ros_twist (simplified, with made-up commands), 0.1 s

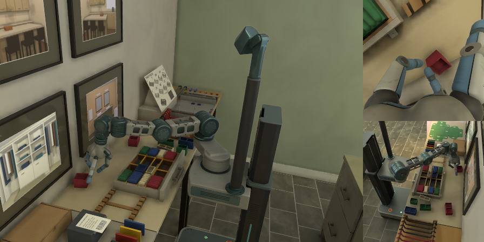R 634 201 868, 19 5 -98, 95 25 19, 11, tips 0 -15 157, 124 0 138, 0 15 157, -124 0 138. Base. Camera -83 1344 1749, 22 -88 -41, -96 -28 7

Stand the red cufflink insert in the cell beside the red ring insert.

twist: {linear: {x: 0.075, y: 0.064, z: -0.045}, angular: {x: 0.05, y: -0.20, z: 0.07}}
gripper: {position: 0.011}
thumb: {thumb_x: 0.000, thumb_y: 0.000, thumb_z: 0.000}
index: {index_x: 0.000, index_y: 0.000, index_z: 0.000}
middle: {middle_x: 0.000, middle_y: 0.000, middle_z: 0.000}
ring: {ring_x: 0.000, ring_y: 0.000, ring_z: 0.000}
cmd_vel: {linear: {x: 0.000, y: 0.000}, angular: {z: 0.00}}
